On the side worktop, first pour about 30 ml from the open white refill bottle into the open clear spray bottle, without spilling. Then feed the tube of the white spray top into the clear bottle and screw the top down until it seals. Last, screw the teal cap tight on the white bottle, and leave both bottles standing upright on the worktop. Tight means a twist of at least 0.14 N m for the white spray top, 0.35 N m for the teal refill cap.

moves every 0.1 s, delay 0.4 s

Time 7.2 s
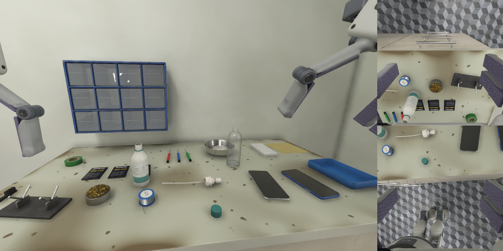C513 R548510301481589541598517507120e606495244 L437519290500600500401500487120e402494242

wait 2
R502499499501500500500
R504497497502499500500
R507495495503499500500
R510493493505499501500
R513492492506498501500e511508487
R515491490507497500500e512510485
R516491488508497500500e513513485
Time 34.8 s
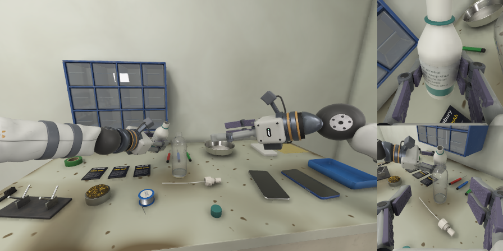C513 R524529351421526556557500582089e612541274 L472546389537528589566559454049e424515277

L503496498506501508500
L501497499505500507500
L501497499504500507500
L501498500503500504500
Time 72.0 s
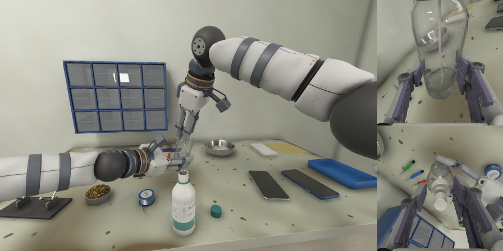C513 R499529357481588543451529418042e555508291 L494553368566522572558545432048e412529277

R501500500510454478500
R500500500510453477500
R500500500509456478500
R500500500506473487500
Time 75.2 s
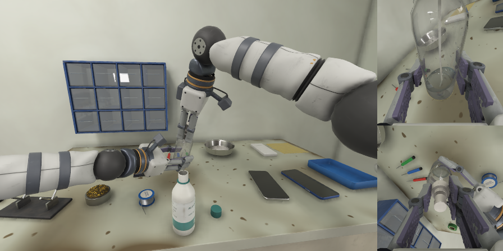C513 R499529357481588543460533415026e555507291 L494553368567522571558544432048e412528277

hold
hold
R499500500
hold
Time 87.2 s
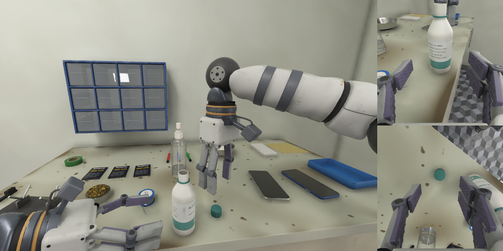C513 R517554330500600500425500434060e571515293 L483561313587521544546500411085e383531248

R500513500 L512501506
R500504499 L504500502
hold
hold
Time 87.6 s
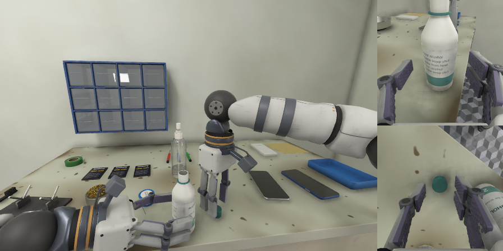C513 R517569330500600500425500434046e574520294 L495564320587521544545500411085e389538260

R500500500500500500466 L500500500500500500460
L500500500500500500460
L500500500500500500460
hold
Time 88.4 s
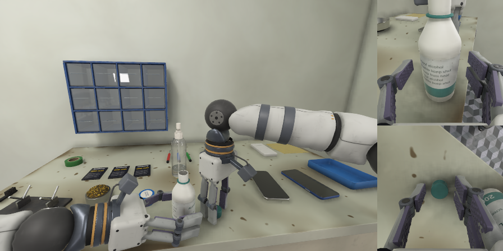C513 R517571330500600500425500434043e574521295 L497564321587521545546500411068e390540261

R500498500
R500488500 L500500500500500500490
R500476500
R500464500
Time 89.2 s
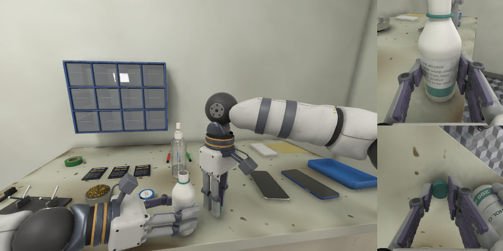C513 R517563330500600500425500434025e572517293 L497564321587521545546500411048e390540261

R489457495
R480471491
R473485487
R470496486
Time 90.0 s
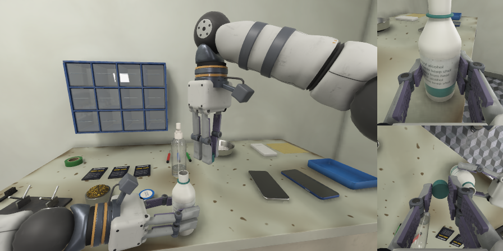C513 R508532326500600500425500434025e554503288 L497564321587521545546500411048e390540261

R496500498
hold
R500500500
hold
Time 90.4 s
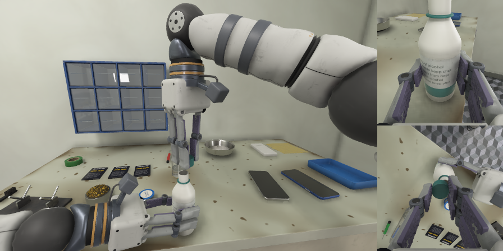C513 R498532321500600500425500434025e548503287 L497564321587521545546500411048e390540261

R500504500
R501507500
R501507500
R500505500
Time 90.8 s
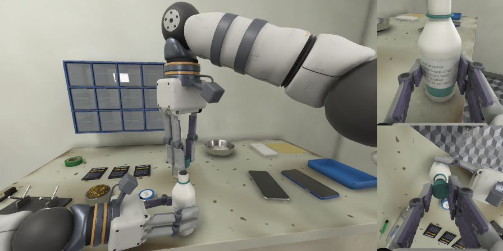C513 R497532321500600500425500434025e548503287 L497564321587521545546500411048e390540261

R500505500
R500504500
R500504500
R500504500
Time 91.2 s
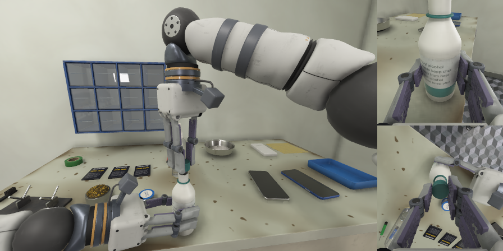C513 R497534321500600500425500434025e550504288 L497564321587521545546500411048e390540261

hold
R500501500
hold
hold
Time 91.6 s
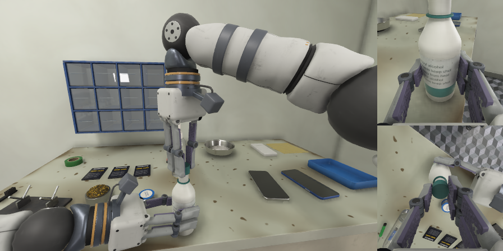C513 R497536321500600500425500434025e551504289 L497564321587521545546500411048e390540261

R500502500
R500504500
R500505500
R500504500
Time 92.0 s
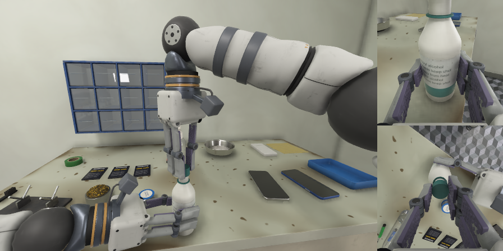C513 R497537321500600500425500434025e551504289 L497564321587521545546500411048e390540261

R500502500
hold
hold
hold
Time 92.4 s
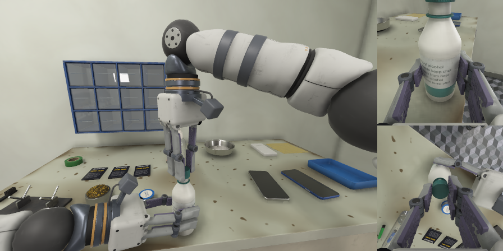C513 R497538321500600500425500434025e552505289 L497564321587521545546500411048e390540261

hold
R500500500499512500500
R500500500499534500500
R500500500500549500500
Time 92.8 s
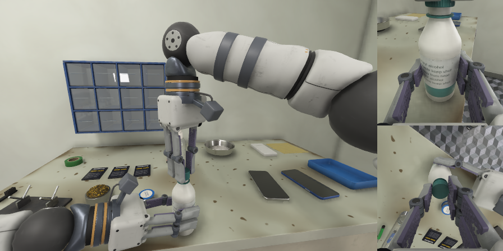C513 R497539321500600500425500434025e552505289 L497564321587521545546500411048e390539261

R500500500500554500500
R500500500500555500500
R500500500500554500500
R500500500500554500500e500491492
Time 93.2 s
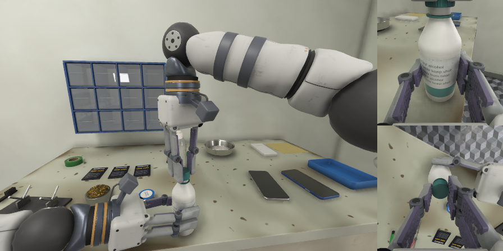C513 R497539321500600500408500462025e552504288 L497564321587521544546499411048e390539261

R500500500500555501500
R500500500500555500500
R500500500500554500500
R500500500500554500500
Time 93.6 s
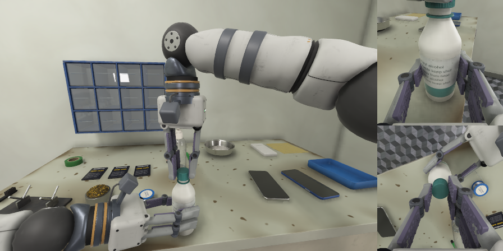C513 R497539321500600500409500541025e552501286 L497564321587521544546499411048e390539261

R500500500500555500500
R500500500500555500500
R500500500500555500500
R500500500500554500500
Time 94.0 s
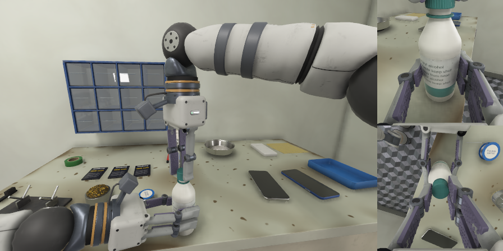C513 R497539321500600500467500594025e551497283 L497564321587521544546500411048e390539261

R500500500500554500500e500499499
R500500500500555500500
R500500501500554500500e501502501
R500500500500554500500e501502502
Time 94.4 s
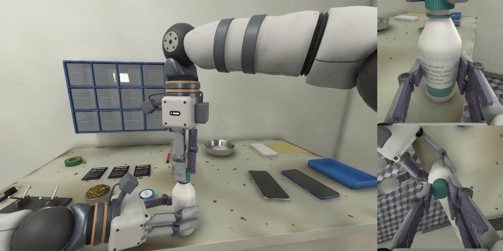C513 R497539321500600500546500589025e550495280 L497564321587521544546500411048e390539261

R500500500500555500500e501501501
R500500500500555500500e501500501
R500500500500555500500
R500500500500555500500e500500500
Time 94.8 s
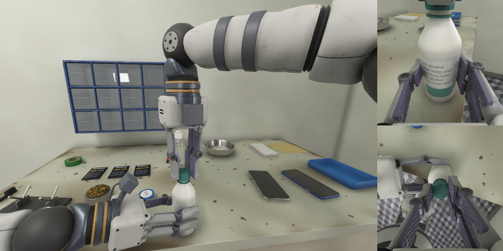C513 R497539321500600500596500528025e550495281 L497563321587521544546500411048e390539261

R500500500500554500500e501503502
R500500501500556500500e500502501
R500500501500556500500e500500499 L499500501
R500500500500549500500
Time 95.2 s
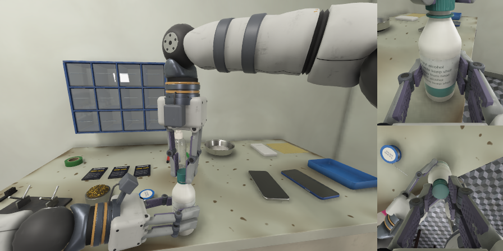C513 R497540321500600500586500449025e550495281 L497564321587521544545500411048e390539261

R500500500500538500500e499499499
R500500500500527500500
R500500501500521500500
R500500500499515500500
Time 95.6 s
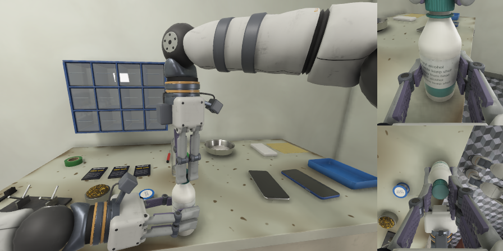C513 R497539321500600500524500403025e550495280 L497563321588521543544499410048e390538261

R499500500499508500500
R500500500500504500500
hold
hold
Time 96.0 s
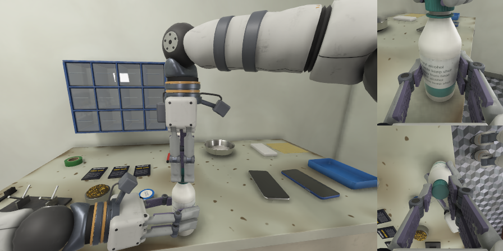C513 R497539321500600500488500401025e550494280 L497563321588521543544499410048e390538261

R500501501500501500517
hold
hold
hold
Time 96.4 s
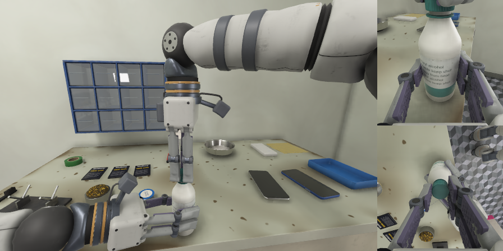C513 R497539321500600500484500401025e550494280 L497563321588521543544500410048e390538261

hold
hold
hold
hold
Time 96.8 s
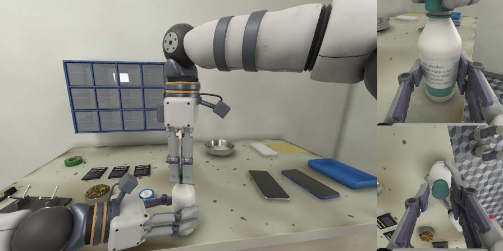C513 R497539321500600500484500401042e550494280 L497563321587521545546500411048e390539261

R500500500500483500500
R500500500500466500500
R500500500500459500500
R500500500500462500500
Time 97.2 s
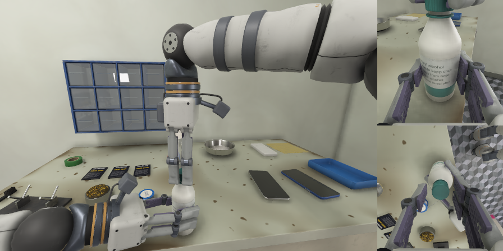C513 R497539321500600500483500401042e550494280 L497563321587521545546500411048e390539261

R500500500500476500500
hold
hold
hold
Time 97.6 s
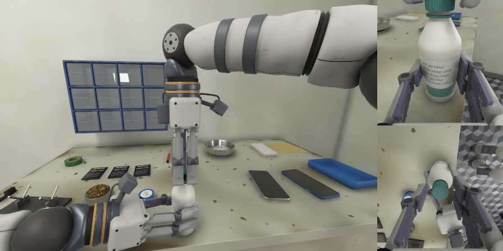C513 R497539321500600500530500405042e551496282 L497563321587521545546500411048e390539261

R500500500500500500460
R500500500500500500460
R500500500500500500460
hold
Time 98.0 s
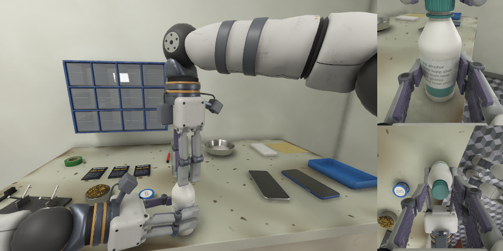C513 R497539321500600500543500410042e551497282 L497563321587521545546500411048e390539261

R500500500500500500471
hold
R500500499500508500500
R500500499500521500500
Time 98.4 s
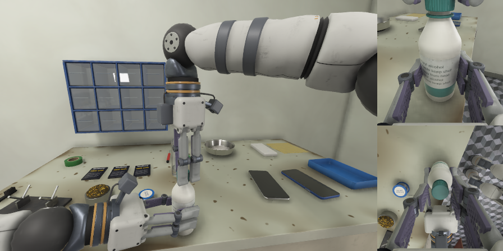C513 R497539321500600500543500410025e551497282 L497563321587521545546500411048e390539261

R500500500500530500500
R500500501499534500500
R500501501500533500500
R500500501500530499500
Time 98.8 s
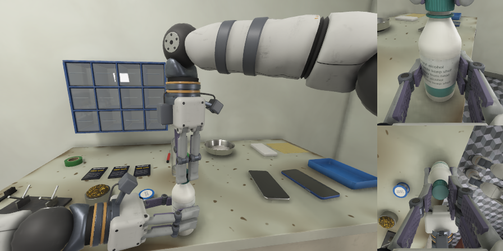C513 R497539321500600500536500407025e551496282 L497563321588521543544500410048e390538261

R500500500500525500500
R500501500500521500500
R500501500500515500500
hold
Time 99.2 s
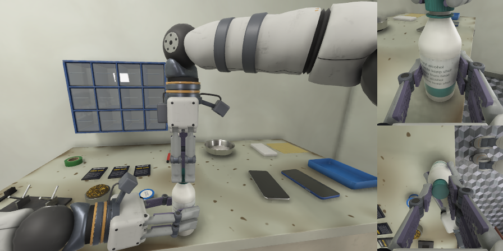C513 R497539321500600500492500400025e550494280 L497563321588521543544499410048e390538261

hold
hold
R500500500500502500517
hold
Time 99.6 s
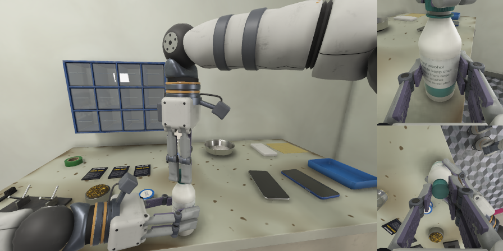C513 R497539321500600500468500405025e549493279 L497563321588521543544500410048e390538261

hold
hold
hold
R500500500
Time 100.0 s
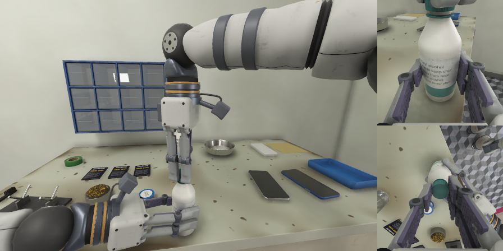C513 R497539321500600500467500406025e549493279 L497563321588521543544500410048e390538261

hold
hold
R500500500500500500528 L500500500500500500540
L500500500500500500540
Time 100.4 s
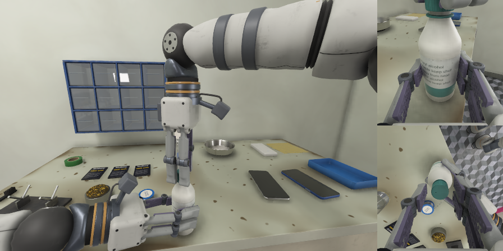C513 R497539321500600500466500406042e549493279 L497563321587521545546500411048e390539261

L500500500500500500540
L500500500500500500540
L500500500500500500535
hold
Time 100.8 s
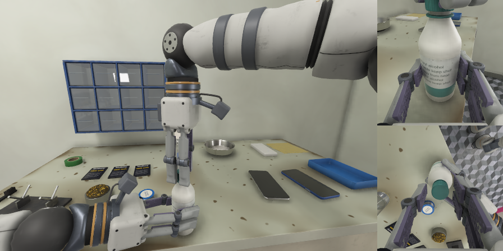C513 R497539321500600500466500406042e549493279 L497563321587521545546500411048e390539261

hold
hold
R500497500500498500500 L496499498
R500491500500494500500 L487496493
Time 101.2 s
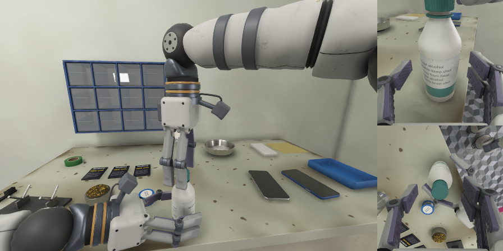C513 R497539321500600500466500406070e549493279 L497563321587521545546500411088e390539261

R500484499500491500500 L478493488
R501480498501488500500 L471492485
R504481495503487501500 L468492484
R508485489507488503500 L468491484
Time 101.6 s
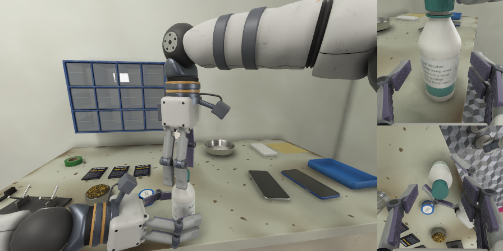C513 R497538321500600500468500405070e549493279 L496563320587521545546500411090e388538258

R511488483510489504500e539489488 L473492486
R512490480511489505500e544494490 L479494488
R512491481511490505500e541499492 L487497493
R511492482510491505500e536503494 L494499498
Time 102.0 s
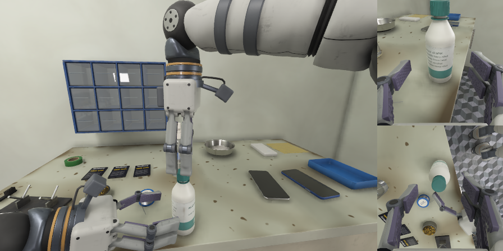C513 R499531319498600503485503401070e553490276 L483560314587521545546500411090e382529245

R509493485508492504500e529505496
R507495489505494503500e520505498
R504497493503496502500e512503499 L500500500
R502499497e505502500
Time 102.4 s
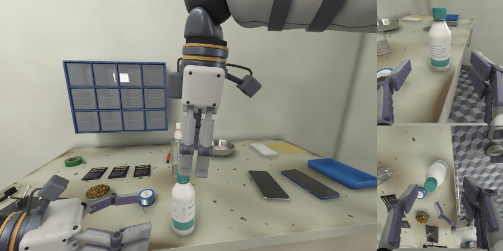C513 R504526311489597520500520402070e571489272 L475557309587521545546500411090e380524238

hold
hold
hold
hold
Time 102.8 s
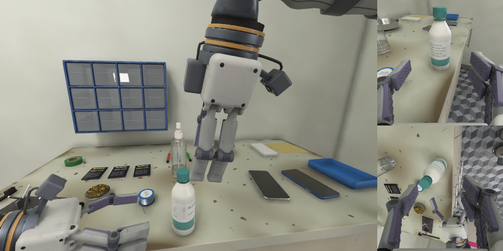C513 R506524307483595527507528404070e577490271 L475557309587521545546500411090e380524238

hold
hold
hold
hold
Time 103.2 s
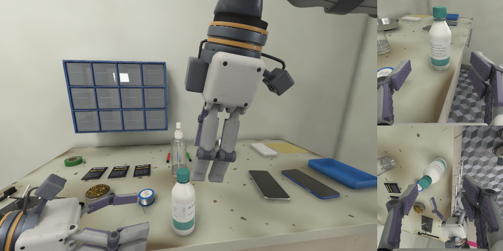C513 R506524306483595526507528404070e577490271 L475557309587521545546500411090e380524238

hold
hold
hold
hold
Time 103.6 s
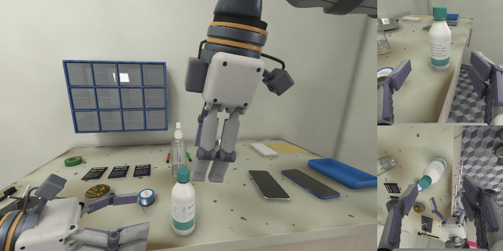C513 R506524307483595526507527404070e577490271 L475557309587521545546500411090e380524237

hold
hold
hold
hold
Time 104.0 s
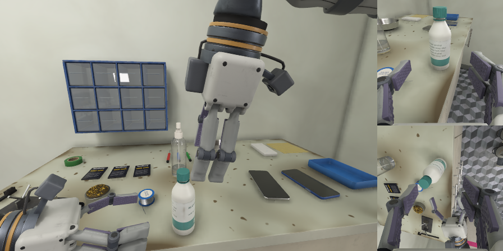C513 R506524307483595526507527404070e577490271 L475557309587521545546500411090e380524237

hold
hold
hold
hold
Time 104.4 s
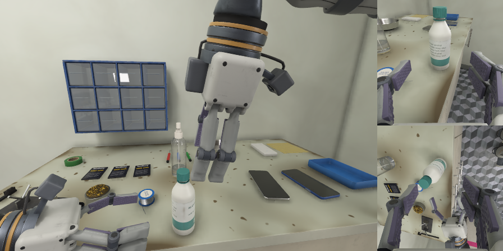C513 R506524307483595526507527404070e577490271 L475557309587521545546500411090e380524237

done
